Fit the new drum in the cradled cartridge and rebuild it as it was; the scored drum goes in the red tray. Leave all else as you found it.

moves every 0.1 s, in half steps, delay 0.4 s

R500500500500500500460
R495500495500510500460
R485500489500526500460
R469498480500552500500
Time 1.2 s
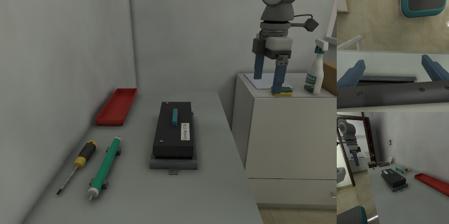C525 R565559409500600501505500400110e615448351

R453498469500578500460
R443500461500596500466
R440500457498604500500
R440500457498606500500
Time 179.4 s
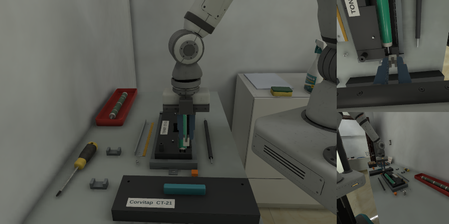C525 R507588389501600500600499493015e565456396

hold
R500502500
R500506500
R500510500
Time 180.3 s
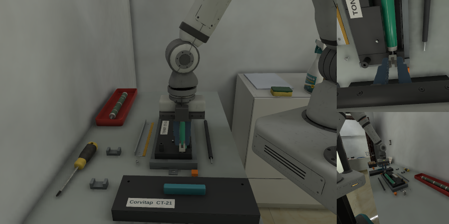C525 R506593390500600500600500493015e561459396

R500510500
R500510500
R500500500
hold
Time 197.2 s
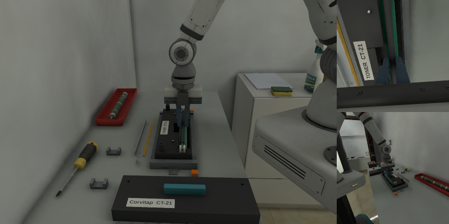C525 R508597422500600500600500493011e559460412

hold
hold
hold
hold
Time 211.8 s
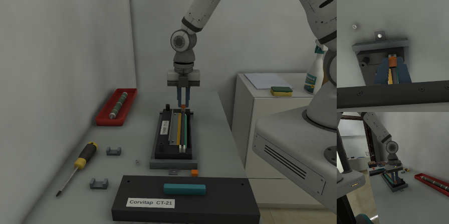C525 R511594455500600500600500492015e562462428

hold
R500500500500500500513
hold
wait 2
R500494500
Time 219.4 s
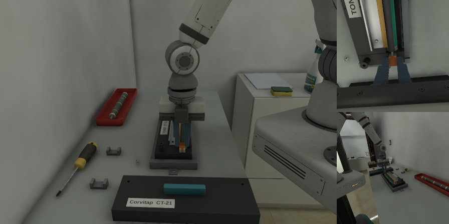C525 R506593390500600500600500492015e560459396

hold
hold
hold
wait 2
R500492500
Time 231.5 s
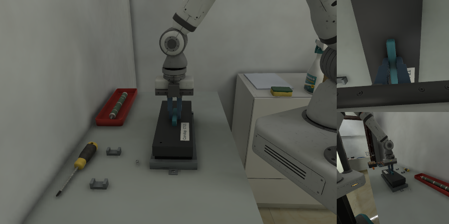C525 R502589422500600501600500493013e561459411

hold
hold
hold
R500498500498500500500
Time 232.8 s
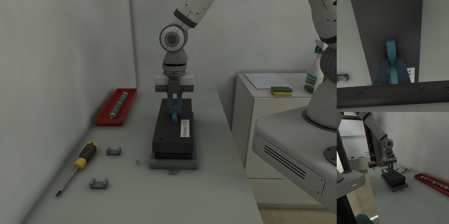C525 R502587422500600500600500493013e563458411

R502510502
R502512502
R500512500
R500512500
R500516500
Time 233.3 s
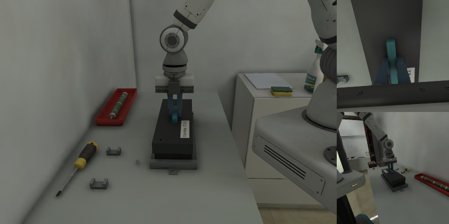C525 R502587423500600500600500492013e562458411

R498498500
hold
hold
R502500500
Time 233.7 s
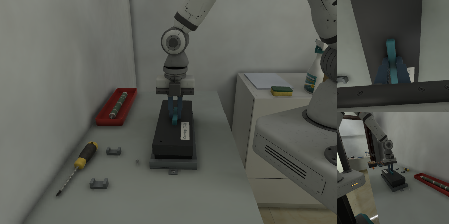C525 R502590423499600500600501493013e562458412

hold
hold
R500490500
R500484500
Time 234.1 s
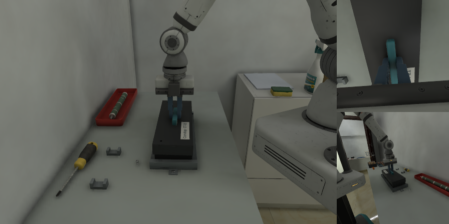C525 R502589423500600500600500492013e561459412

R500486500
hold
hold
hold
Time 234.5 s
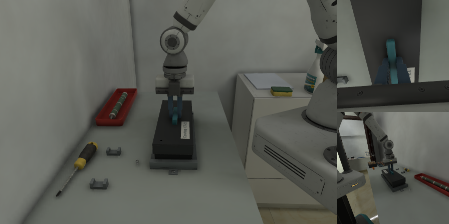C525 R502588423500600500600500492013e562458412

R500502500
R498508502
R498510502
R500510500
R502510500
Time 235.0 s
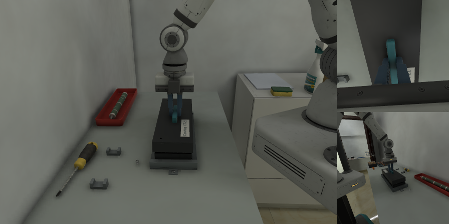C525 R502587423500600500600500492013e563458411

R500512500
R500512500
R500510500
hold
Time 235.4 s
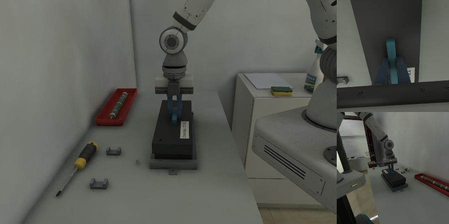C525 R502589423500600500600500492013e561459412

R498500500
hold
hold
R500500500
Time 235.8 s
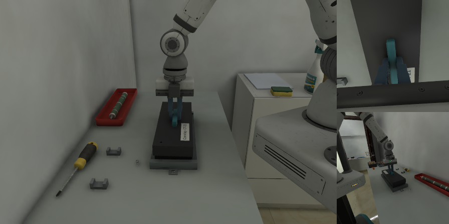C525 R502590423499600500600501493013e560459412

hold
hold
R500500500500502500517
hold
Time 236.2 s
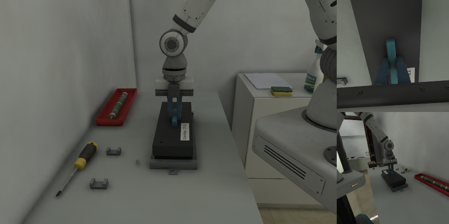C525 R502590423500600500600500493013e560459412

hold
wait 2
R500486500
R499470504500500500490
R493462538500506500500
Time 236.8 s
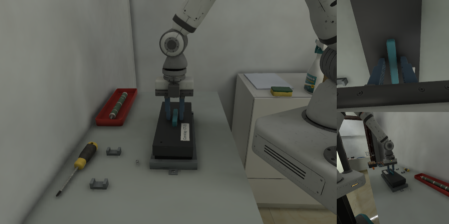C525 R502590423500600500600500492030e560459412

R486466580500516500500
R479480617500522500500
R476492632500526498500
R477498635500526498500
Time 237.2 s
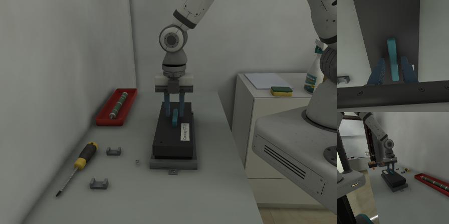C525 R502586424500600500600500492030e562458412

R475502636500526500500
R478518623502524502500
R482538604502520500500
R489566564502512500500
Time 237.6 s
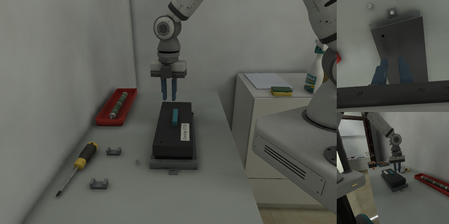C525 R498582448500600499597500475020e562460421

R495584527
R499578504
R500556498
R500530498
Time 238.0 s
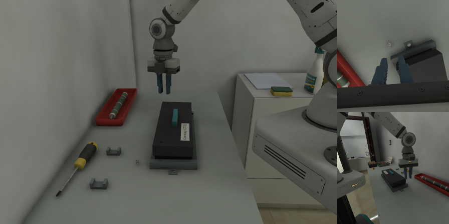C525 R494586470500600499592500461020e557468434

hold
hold
hold
R500508500
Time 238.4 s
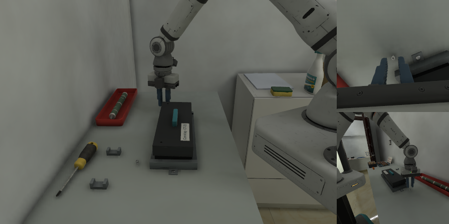C525 R493602473500600500592500460020e550476440

R500516500
R500520500
R500516500
R500510500
R500504500
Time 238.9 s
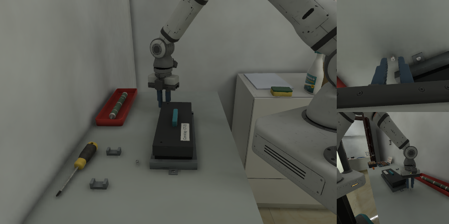C525 R493603473500600500592500460020e549477440

hold
R500500500500502500480
hold
R500500500500500500500
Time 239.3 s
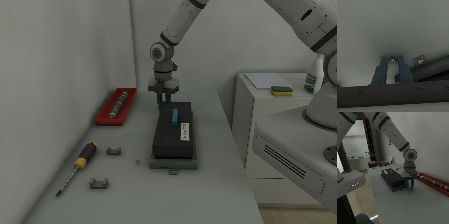C525 R493607473500600500592500460020e548479441

hold
hold
hold
hold
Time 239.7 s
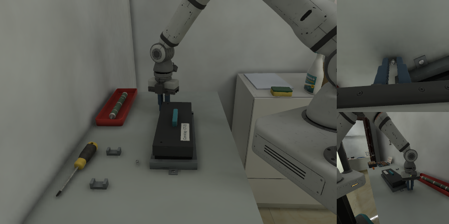C525 R493607473500600500591500459010e548479441

hold
R500482500
R500460500
R502426498
R503404495500492500500
R504410481500460500500
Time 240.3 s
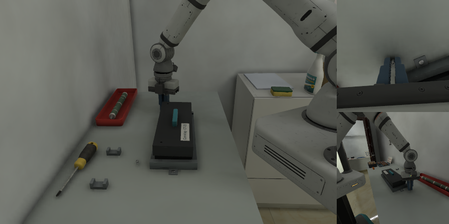C525 R493607473500600500591500459008e548479441

R507436464500424500500
R509468453500398500500
R510488449500388500500
R510500449500384500500
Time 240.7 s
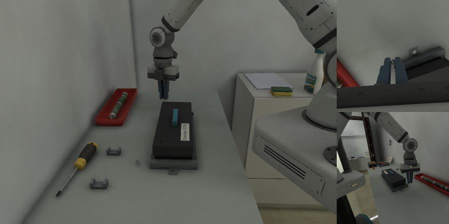C525 R494591473500600500593500464008e553472438

R508502449500390500500
R508508462498416500500
R505514476498446500500
R502512491500474500500
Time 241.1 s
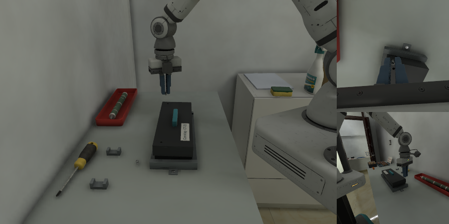C525 R495584463500600500594500535008e558465431

hold
hold
R500498500500500500500
R500500500
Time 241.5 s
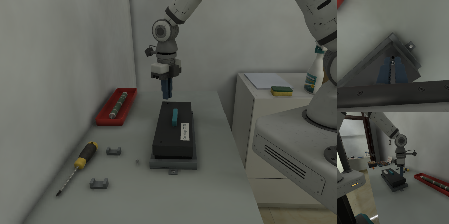C525 R497587456500600500562500578008e559464428

R500504500
R502508500
R502510500
R500510500
R500510500
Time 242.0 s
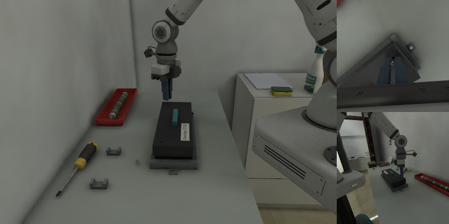C525 R497587456500600500561500579008e558464427

R500510500
R500510500
R500510500
R500510500
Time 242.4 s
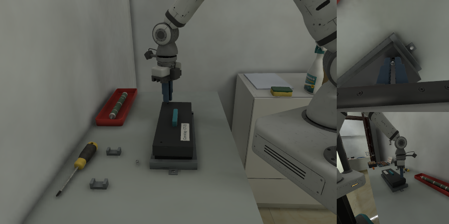C525 R497589456500600500561500579008e558465428

R500508500
R500500500
hold
hold
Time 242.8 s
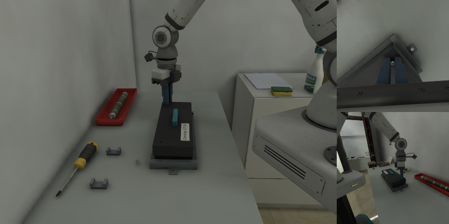C525 R497591456500600500561500579008e556466428

hold
hold
hold
R502500500500548500500
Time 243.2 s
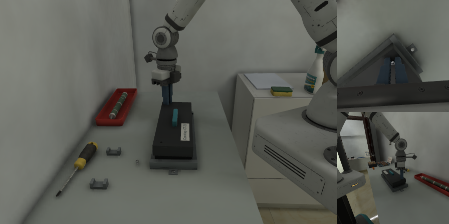C525 R497591456500600500561500579008e556466428

R502500502500596500500
R502500502500616498500
R502500502500618498500
R502500502500618498500
R502500502500618500500
R502500502500618498500
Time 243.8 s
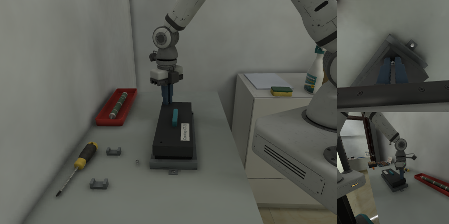C525 R497591456500600500577500564008e556466428

R502500502500620498500
R502500502500620498500
R502500502502618498500
R502500502502618498500
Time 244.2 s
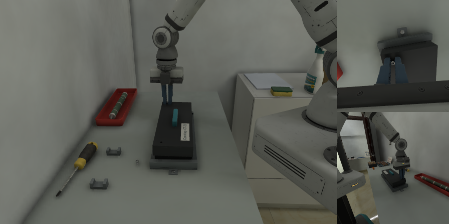C525 R497591456500600500599500485008e556466429

R502500502500618498500
R502500500500620500500
R502500500500620498500
R502500500500618498500
